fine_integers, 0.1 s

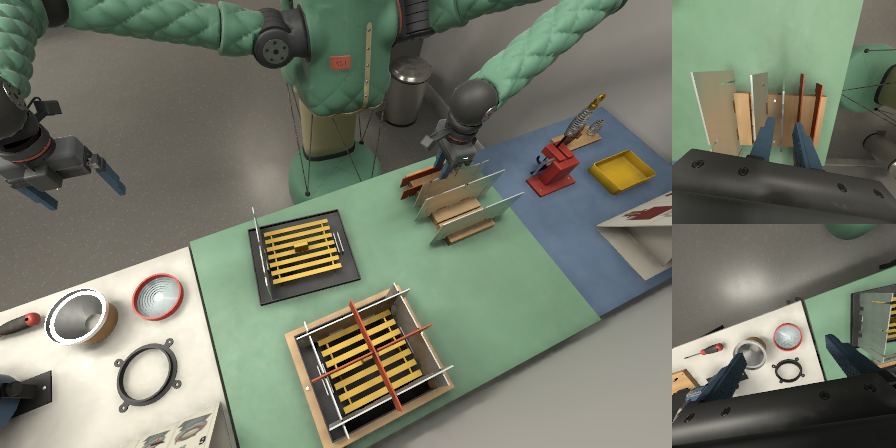R 601 -691 298, 0 0 -100, 0 100 0, 110. L 641 72 163, 0 0 -100, -100 6 0, 26. Camera 1060 -351 810, -46 16 -87, 29 96 2
60106,-69082,29847,7,-31403,-37,11000,64066,7165,16342,-21472,22907,-20,2587

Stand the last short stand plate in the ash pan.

60090,-69085,29892,-7,-31394,-7,11000,63722,11378,16153,-22959,21388,70,2587
